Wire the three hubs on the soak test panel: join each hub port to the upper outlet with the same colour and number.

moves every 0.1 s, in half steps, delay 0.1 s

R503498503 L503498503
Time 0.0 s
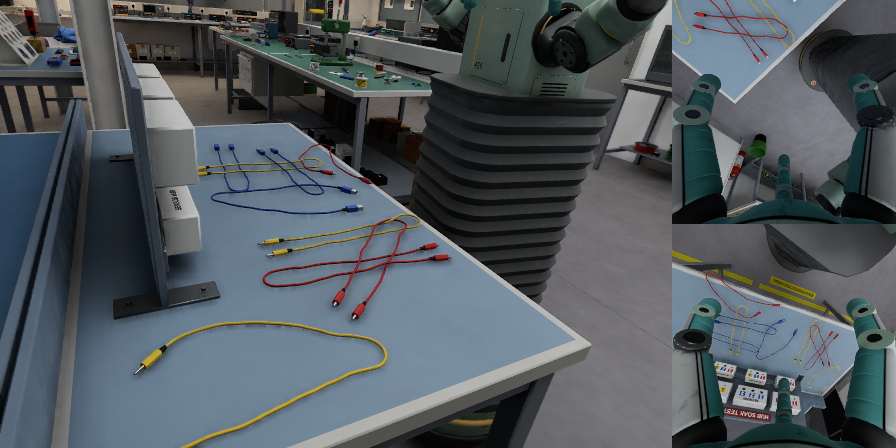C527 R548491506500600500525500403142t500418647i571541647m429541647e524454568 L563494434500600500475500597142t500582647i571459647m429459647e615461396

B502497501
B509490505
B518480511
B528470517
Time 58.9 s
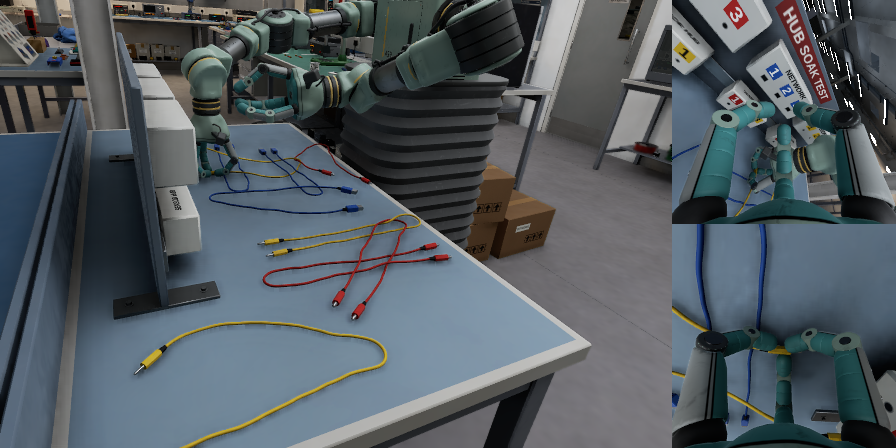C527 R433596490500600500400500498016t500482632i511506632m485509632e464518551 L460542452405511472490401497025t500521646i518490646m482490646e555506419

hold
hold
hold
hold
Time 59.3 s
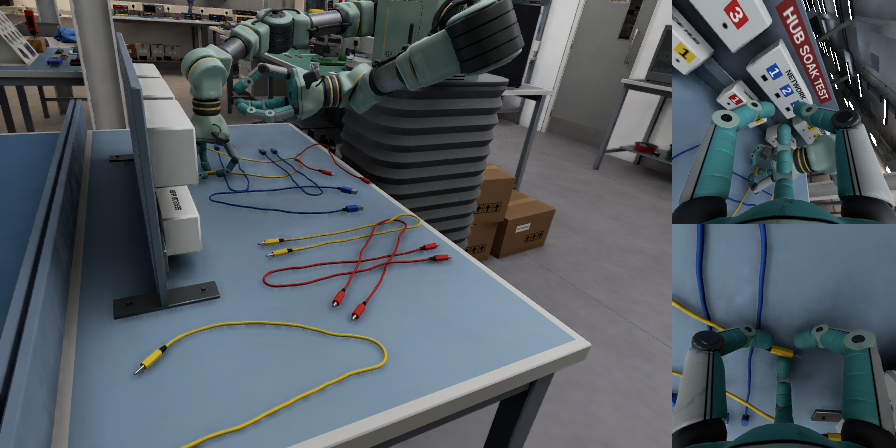C527 R433596490500600500400500498025t500479633i518510633m482510633e464518551 L460542452405511472490401497025t500521646i518490646m482490646e555506419

hold
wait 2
R502492505
R502484505
R503468508
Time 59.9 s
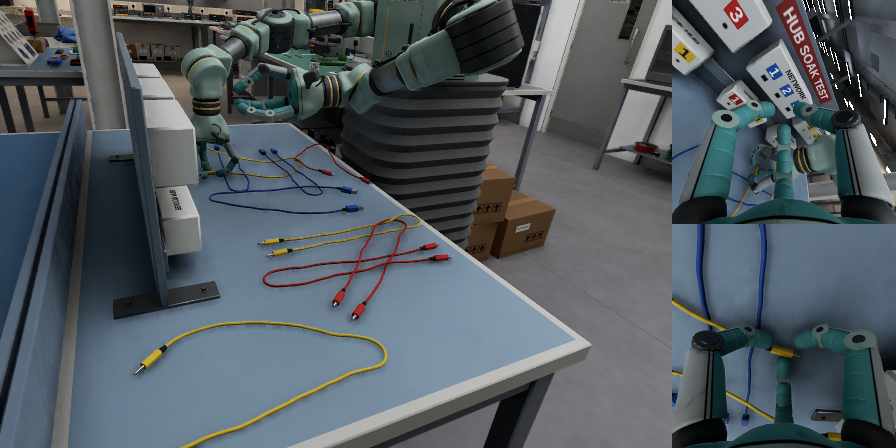C527 R433596490500600500400500497026t500479633i518510633m482510633e464518551 L460542452405511472490401497025t500521646i518490646m482490646e555506419

R504452515
R503444523
R503446534
R503458534
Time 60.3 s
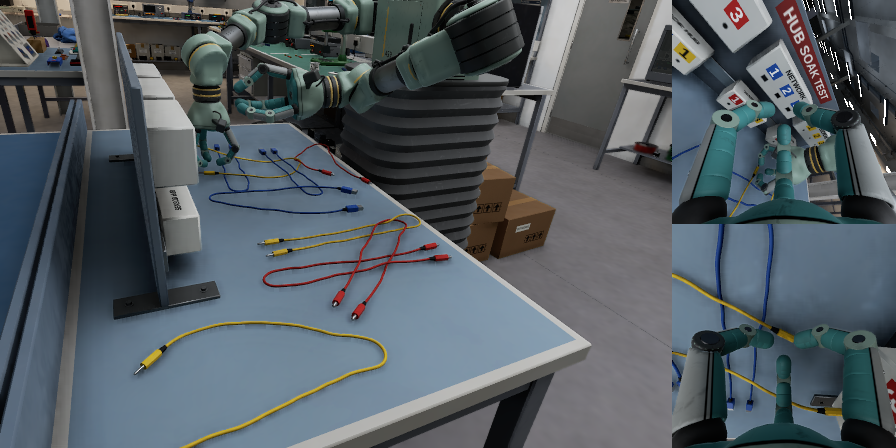C527 R433588492500600500400500497026t500479633i518510633m482510633e461512555 L460542452405510472490401497025t500521646i518490646m482490646e555506419

R501470529
R503482519
hold
hold
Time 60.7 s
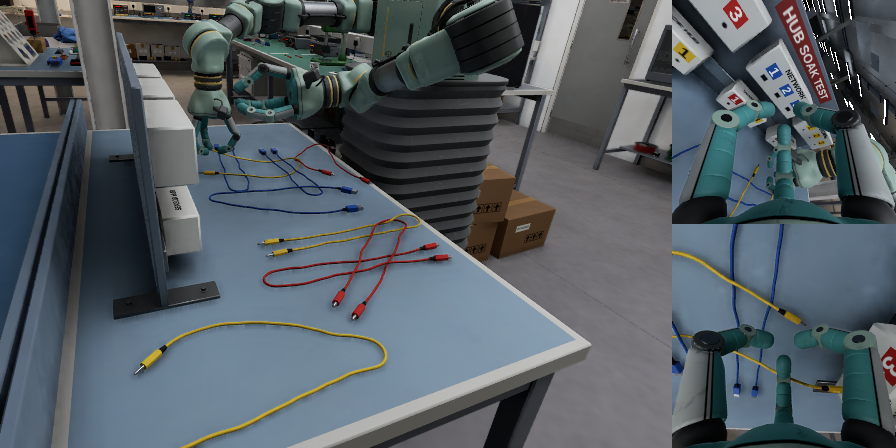C527 R433584496500600500400500497026t500479633i518510633m482510633e457507561 L460542452405511472490401497025t500521646i518490646m482490646e555506419

hold
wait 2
R503498503499514502500
R506498502498532504500
R509498504497560507500
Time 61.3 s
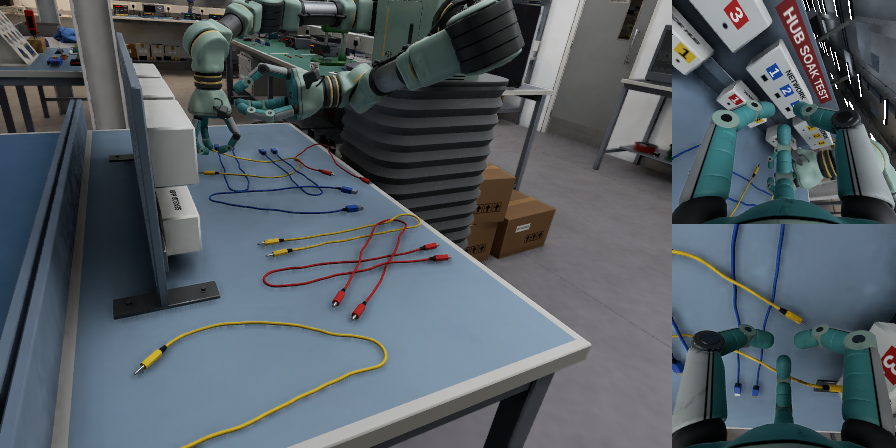C527 R433584496500600500400500499026t500479633i518510633m482510633e457507561 L460542452405511472490401497025t500521646i518490646m482490646e555506419

R512498503496582509500
R514498504494594513500
R514498502493598512500
R514498502490600513500
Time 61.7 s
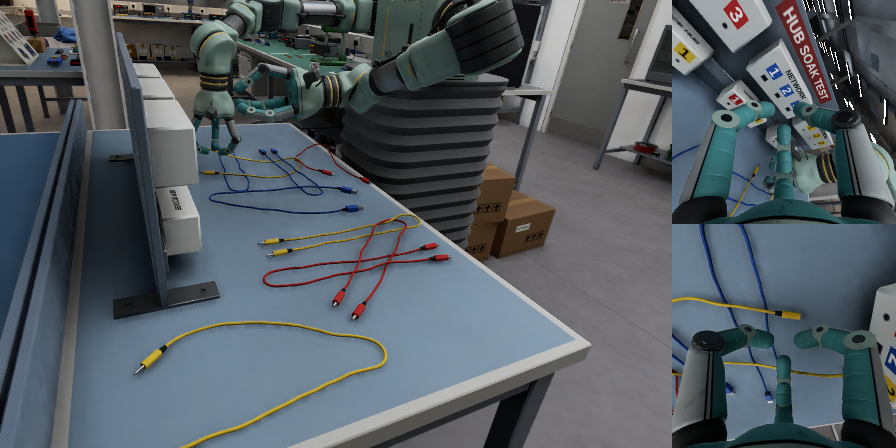C527 R435584496494600499409495541026t500479633i518510633m482510633e456506563 L460542452405511472490401497025t500521646i518490646m482490646e555506419

R514500504489598510500
R512500503489590510500
R511500505490578509500
R508498501492556508500
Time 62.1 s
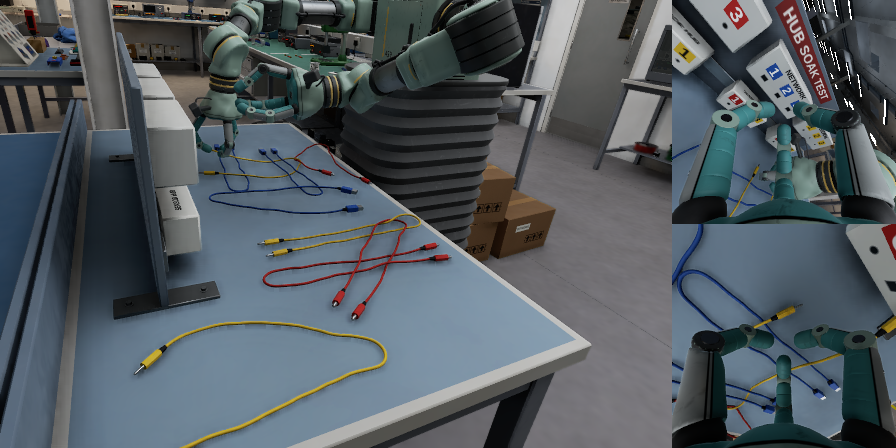C527 R436584496486599499447494585026t500479633i518510633m482510633e455507564 L460542452405511472490401497025t500521646i518490646m482490646e555506419

R507498503494538504500
R504498502497518503500
hold
hold
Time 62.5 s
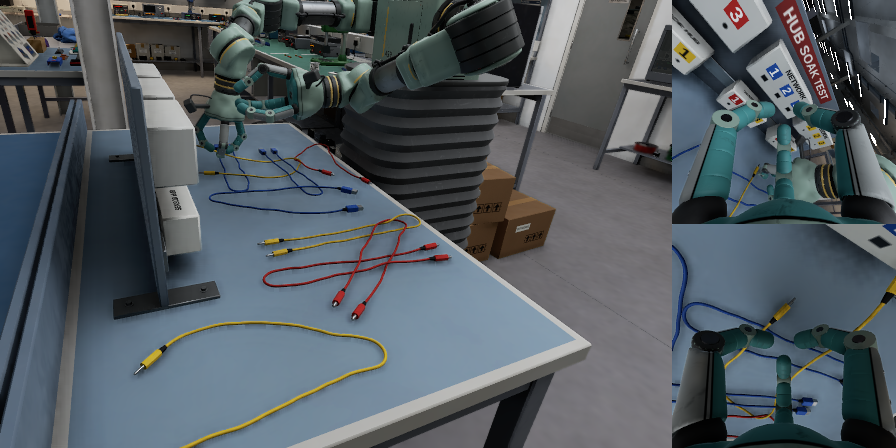C527 R437584496483599499473496596026t500479633i518510633m482510633e455507564 L460542452405511472490401497025t500521646i518490646m482490646e555506419

R503498503500500500500
hold
hold
R501496503
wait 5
R501498503
hold
hold
hold
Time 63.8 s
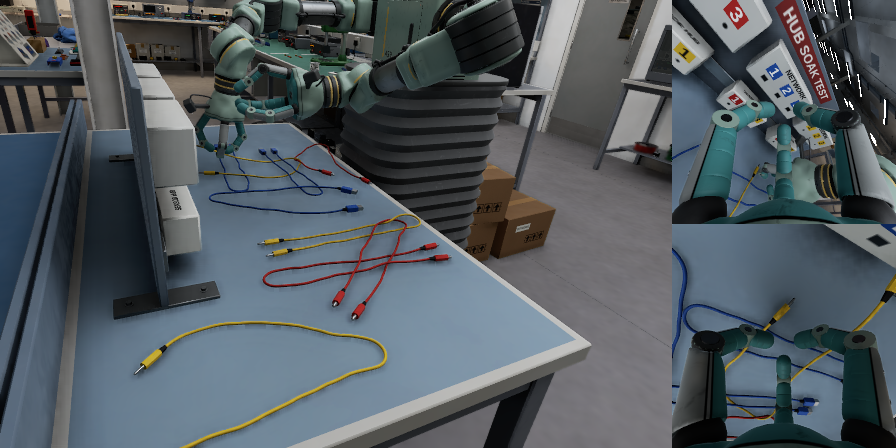C527 R437585496483598500474496596026t500479633i518510633m482510633e455507564 L460542452405511472490401497025t500521646i518490646m482490646e555506419

R499502502
R495510502
R480526496
R465538491500502500500
R465540489
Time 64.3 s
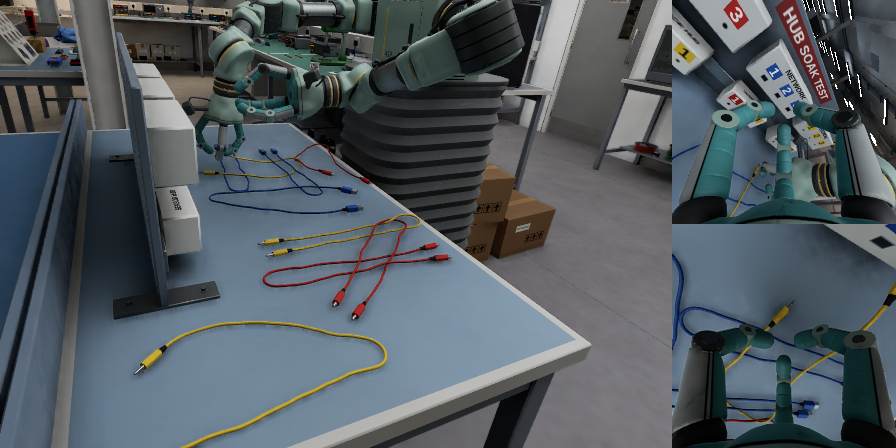C527 R436587495483599500474496596026t500479633i518510633m482510633e456509563 L460542452405511472490401497025t500521646i518490646m482490646e555506419

R476536494
R486526496
R487520499
R491512501
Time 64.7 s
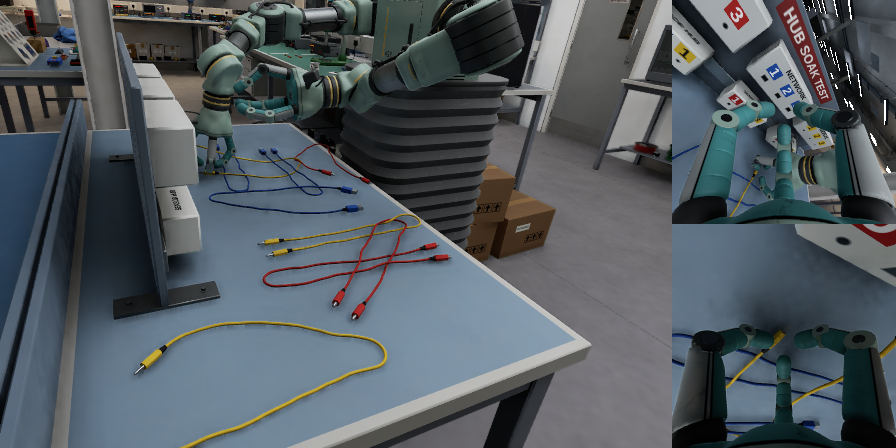C527 R431594493483599500474496597026t500479633i518510633m482510633e458515559 L460542452405511472490401497025t500521646i518490646m482490646e555506419

R497506501
R501502503
hold
hold
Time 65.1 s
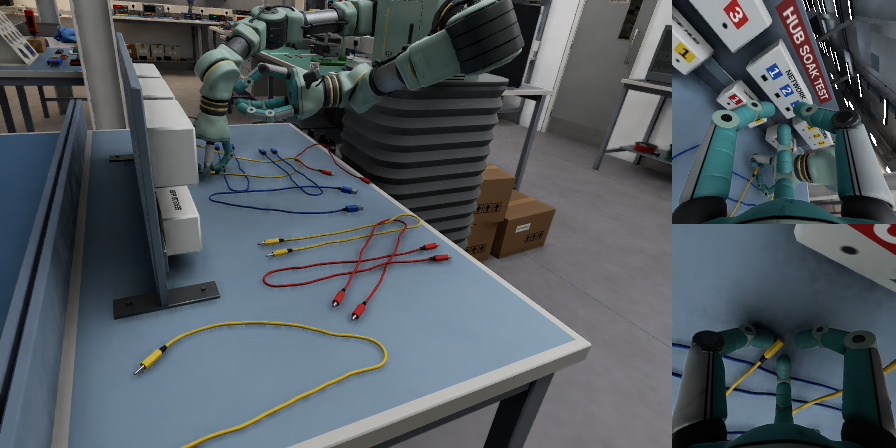C527 R429596493483599500474496597026t500479633i518510633m482510633e459516558 L460542452405511472490401497025t500521646i518490646m482490646e555506419

hold
R501498503t500505500i496498500m504498500
R501500503t500506500
Rt500506500i496498500m505498500
Rt500505500i496497500m505498500
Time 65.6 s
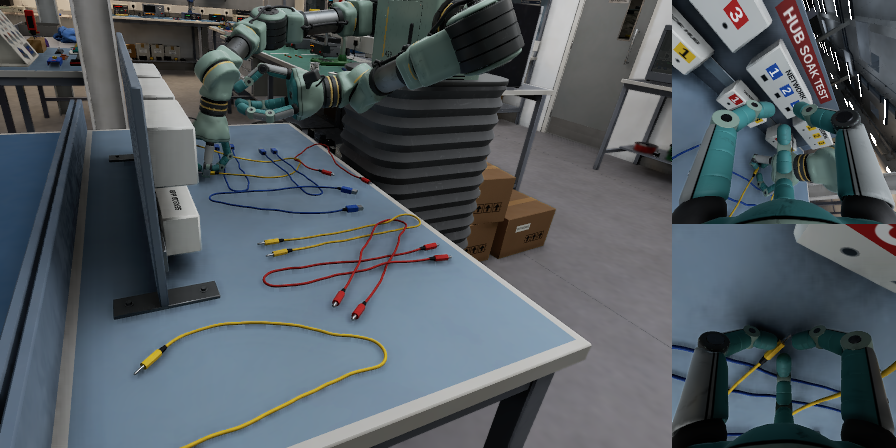C527 R429596493483599500475496597018t500484633i515509633m485509633e459517558 L460542452405511472490401497025t500521646i518490646m482490646e555506419

Rt500499500i496497500m504497500
Ri496497500m504497500
Ri495497500m504497500
Ri495497500m504497500
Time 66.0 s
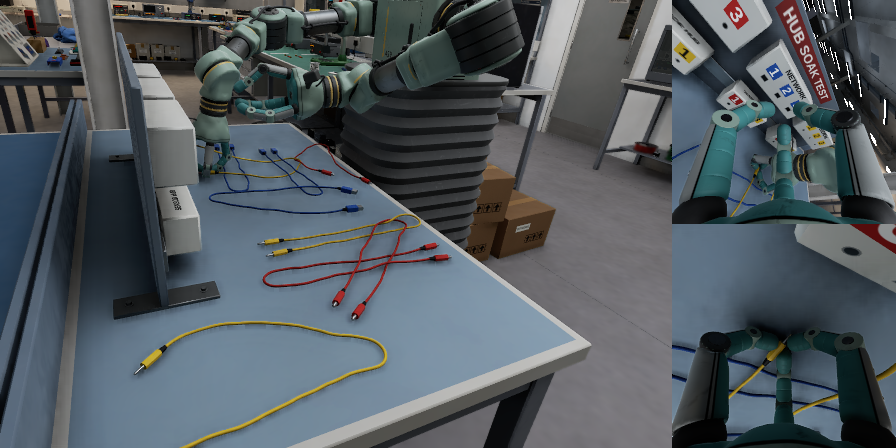C527 R429596493483599500474496597011t500484633i511506633m490506633e460517558 L460542452405511472490401497025t500521646i518490646m482490646e555506419

Ri495497500m505497500
Ri497499500m499500500
Rt500504498i496498497m503498497
Rt500508495i493496493m507496493
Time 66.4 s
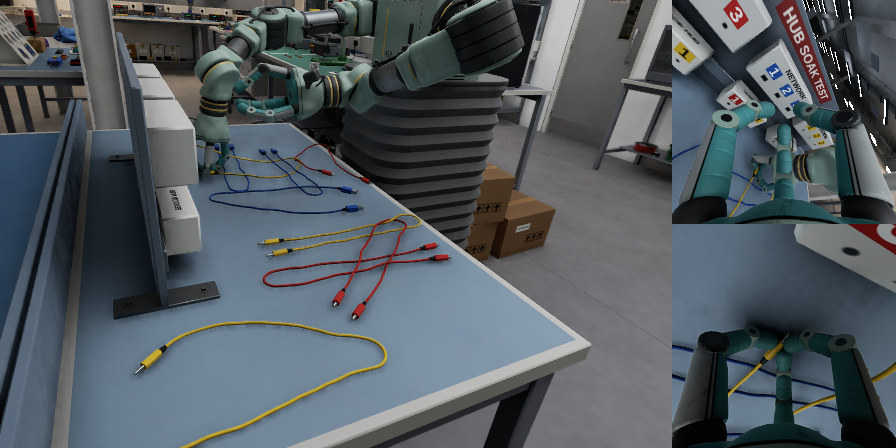C527 R429596493483598500474496597007t500483633i507504634m492504633e460517558 L460542452405511472490401497025t500521646i518490646m482490646e555506419

Rt500509494i491494491m511494491
Rt500508495
Rt500508496i491494492
Rm509493493
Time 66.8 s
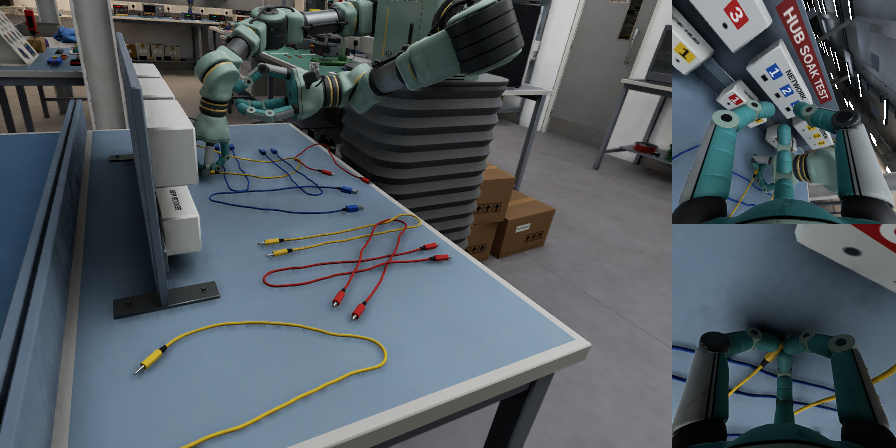C527 R429596493483599500474496597004t500486631i506504632m493505632e460517558 L460542452405511472490401497025t500521646i518490646m482490646e555506419

hold
Ri491493492
hold
R502492505
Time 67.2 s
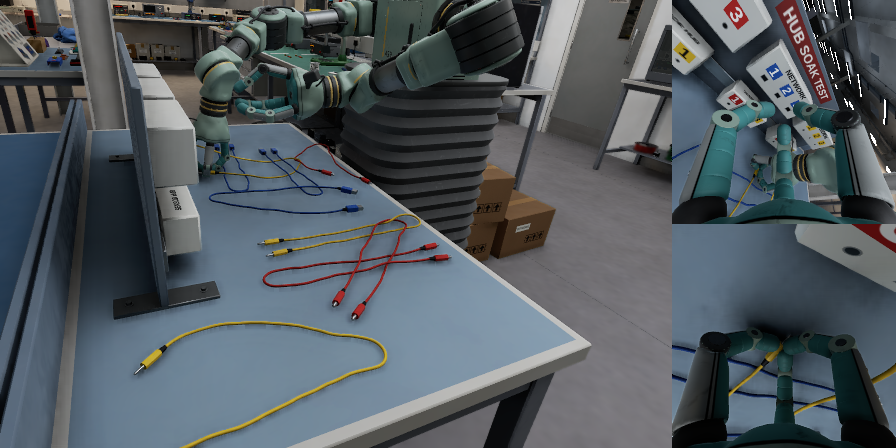C527 R429596493483598500474496597004t500486632i506504632m494505632e460517558 L460542452405511472490401497025t500521646i518490646m482490646e555506419

R504486506
R517468512499498502500
R533448519499496502500m509492492
R559426530497494503500 L497498516
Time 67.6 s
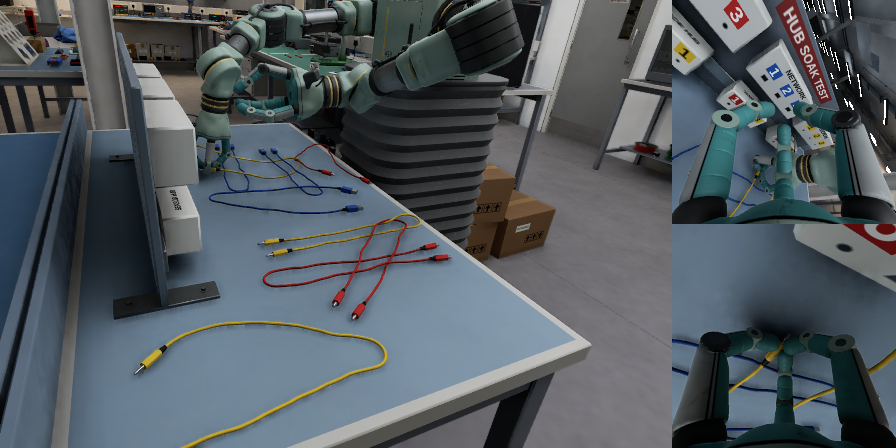C527 R431593493482598500474496596004t500486632i506504632m494505632e459515559 L460542452405511472490401497025t500521646i518490646m482490646e555506419

R578414540496492505500 L492498534
R586404548495490507500e470432564 L484498567
R577398555495488507500e477428558 L476496596
R542392559497488507500 L468498621499500502500
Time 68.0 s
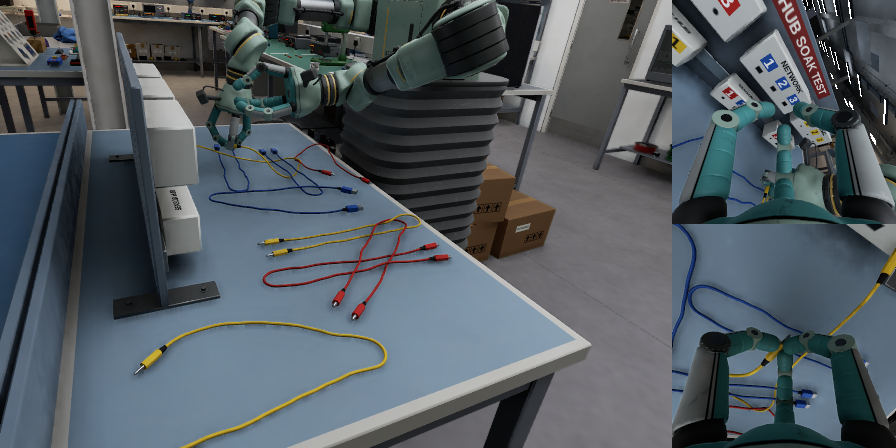C527 R443579500479598496469497595004t500486632i506504632m494505632e453503569 L459542459405510472490401497025t500521646i518490646m482490646e551507420

R500390561497488507500 L463498632
R455398559497488507500m509491492 L465502633e383564580
R428410552496490505500t500505498i494494494m506492494 L468500625e393558587
R420426544498492506500 L472498610
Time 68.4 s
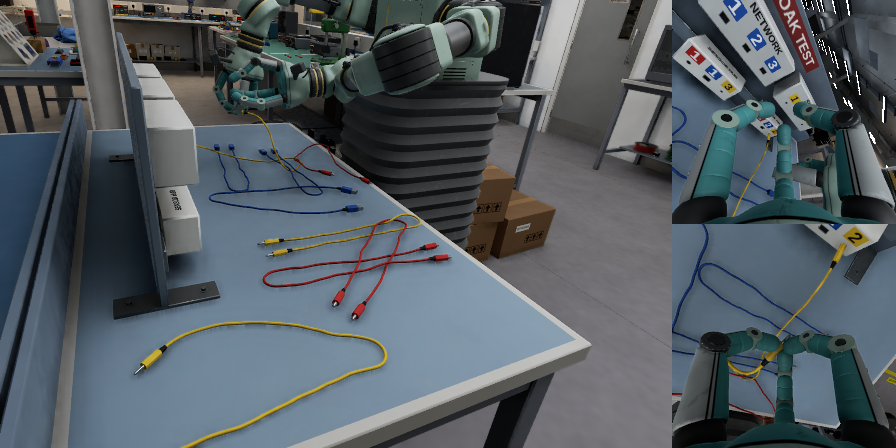C527 R442560510474596492462498593004t500486632i506504632m494505632e450489581 L452543481405510472490400497025t500521646i518490646m482490646e531517431

R429440535498494504500i494495494 L478496591
R448458524498494504500 L486496564
R467472516 L493498543
R483484508 L498498521499500502500
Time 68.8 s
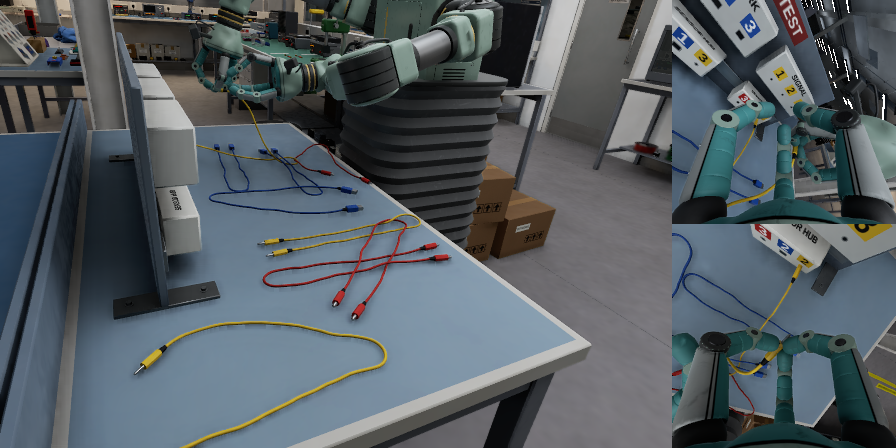C527 R430551515473596489458499591004t500485632i506504632m494505632e449484591 L448543496405510472491400497025t500521646i518490646m482490646e518526444

hold
hold
L502498501
hold
hold
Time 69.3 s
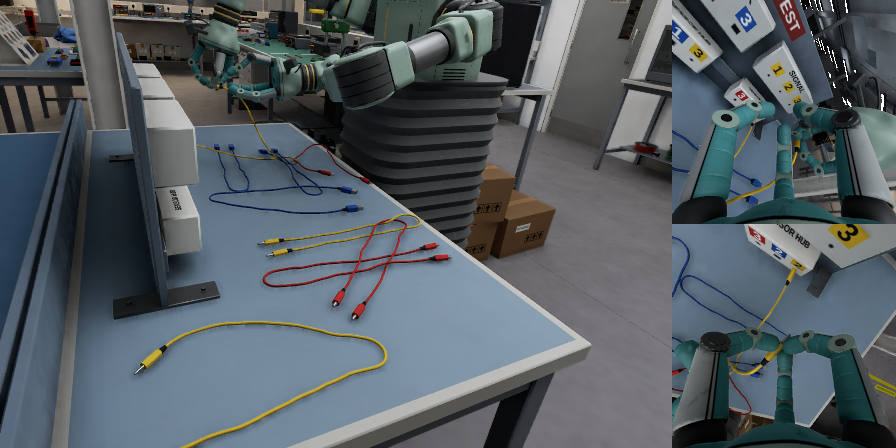C527 R428550516472595489458499591004t500485632i506504632m494505632e449483592 L447543497404509472491400498025t500521646i518490646m482490646e516527446

hold
hold
hold
R504498500 L504498500
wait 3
Rt500506497i495495495m505492494 L501498509
L499498522
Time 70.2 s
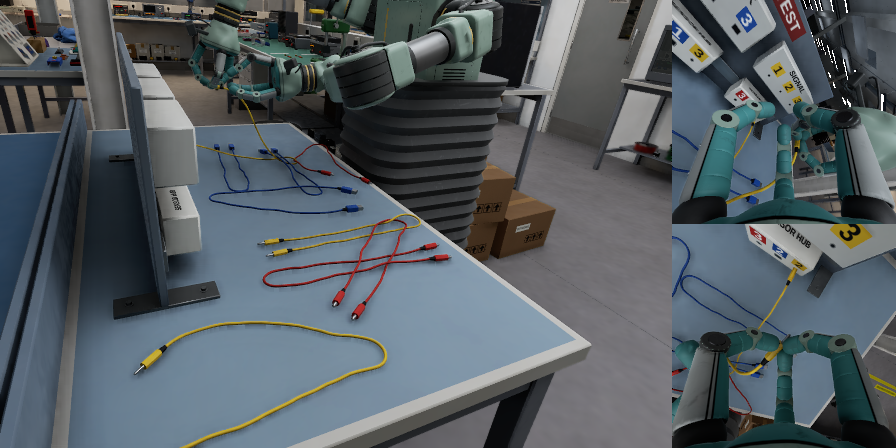C527 R428550516472595489458498591004t500485632i506504632m494505632e449483592 L447543497404509472491400498025t500521646i518490646m482490646e516528446

L497498542500502500500
L498500560
L497500573500504500500e465522557
L495502576e462522562
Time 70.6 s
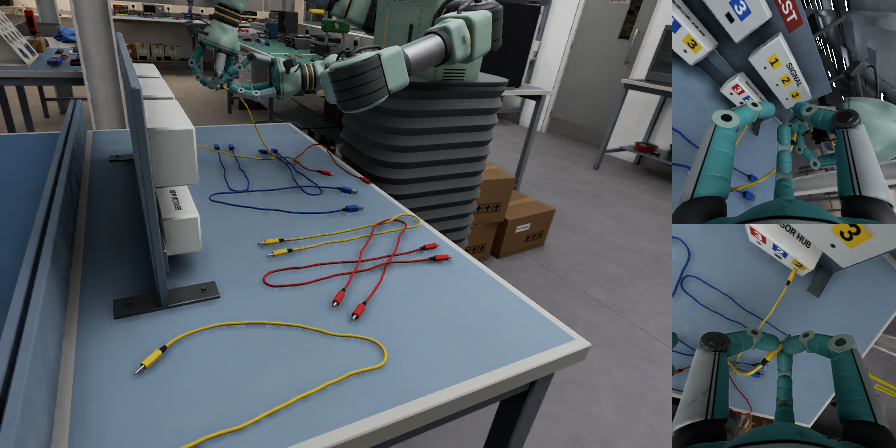C527 R428550516472596489458498591004t500485632i506504632m494505632e449483592 L447543503404509473491400498025t500521646i518490646m482490646e513531451

L489506571500504500500
L484514563
L474522539
L467526516500502500500
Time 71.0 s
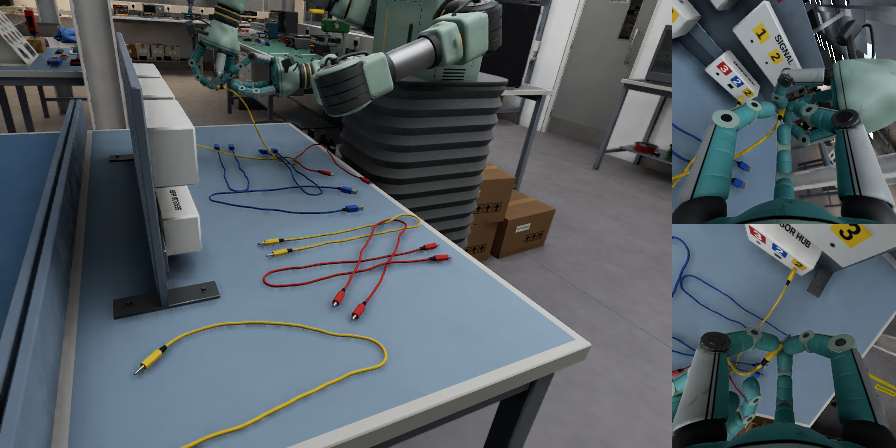C527 R428550516473596489458499591004t500485632i506504632m494505632e449483592 L444545515404509474491400498025t500521646i518490646m482490646e507535462

L464520498
L468510493
L476502494
L483498495
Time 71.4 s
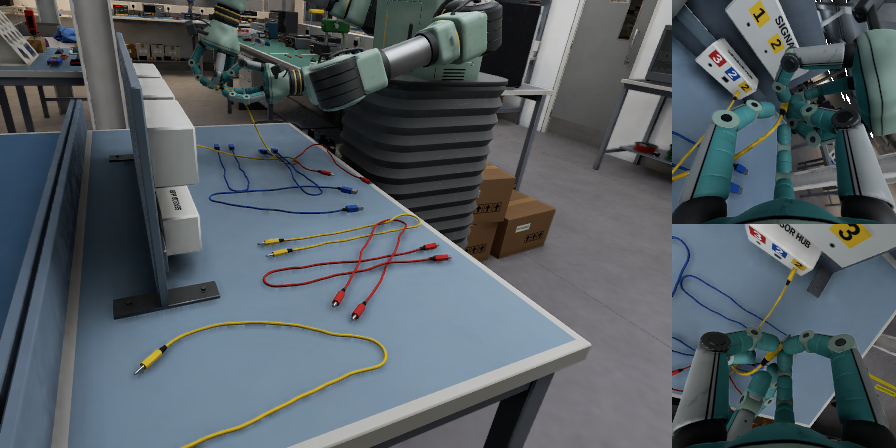C527 R428550516472596489458499591004t500485632i506504632m494505632e449483592 L438549517404509475491400498025t500521646i518490646m482490646e505533464

L488496497
L493496497m499500500
hold
hold
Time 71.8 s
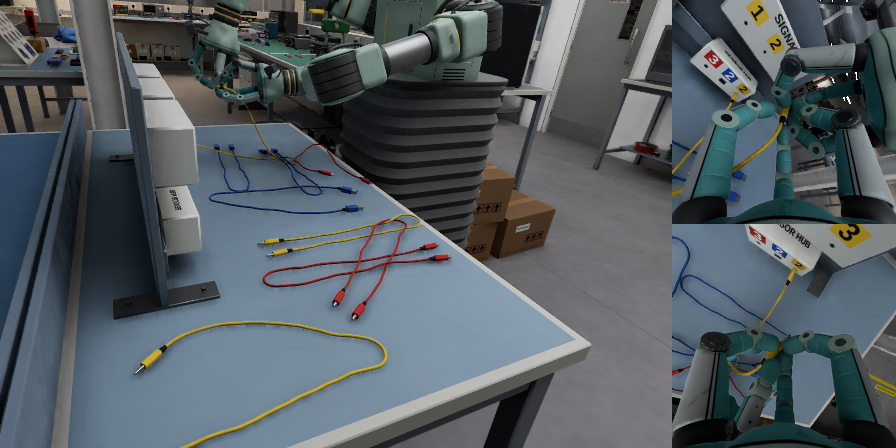C527 R428550516472595489458499591004t500485632i506504632m494505632e449483592 L435549516404510475491400498025t500521646i518490646m483489646e504530464

hold
Lt500496500i497502500m503502500
Lm504503500
Lt500496500i497502500
Lt500496500i496502500m504503500
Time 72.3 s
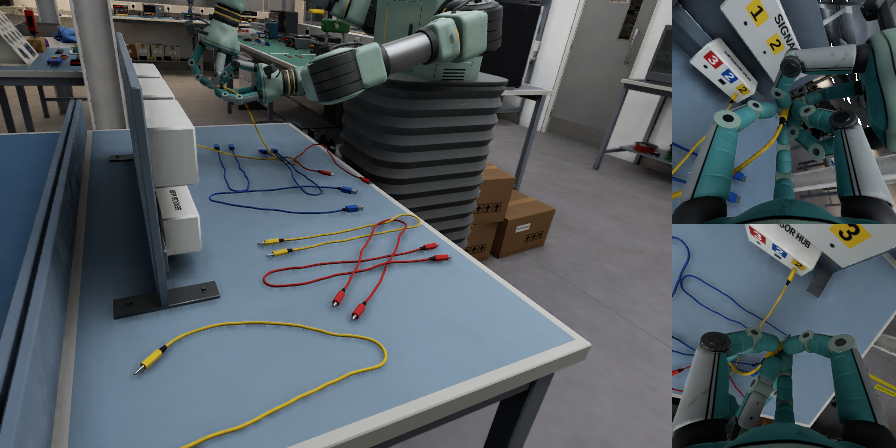C527 R428550516473596489458499591004t500485632i506504632m494505632e449483592 L435549516404510475491400498021t500518646i516491646m484490647e504530464

Lt500496500m505503499
Lt500496500i496502500m505504499
Lt500496500i496502500m505504499
Lt500496500i496502500m504504500
